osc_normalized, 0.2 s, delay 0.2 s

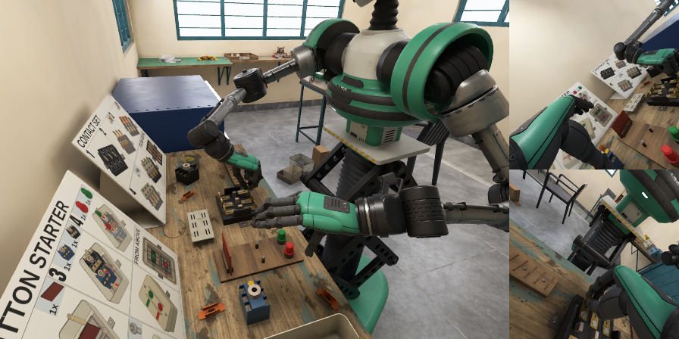R 392 -12 56, -9 3 -100, -99 4 10, 0, tips 15 40 124, 23 52 126, 6 53 125, -10 43 56, -22 42 51. L 424 304 157, 45 -31 -84, -68 49 -54, 96, tips 15 12 123, 21 -106 124, 4 -106 125, -13 -107 122, -28 -104 102. Base. Camera 607 627 504, -30 -81 -50, -94 33 2

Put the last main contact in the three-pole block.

[-0.009, 0.000, -0.012, -0.018, -0.020, 0.014, 1.00, 0.000, 0.000, 0.000, 0.000, 0.000, 0.000, 0.000, 0.000, 0.000, 0.000, 0.000, 0.000, 0.000, 0.000, 0.000, 0.000, 0.000, 0.000, 0.000, 0.000, 0.000, -1.00, 0.000, 0.000, 0.000, 0.000, 0.000, 0.000, 0.000, 0.000, 0.000, 0.000, 0.000, 0.000, 0.000, 0.000, 0.000, 0.000, 0.000, 0.000]
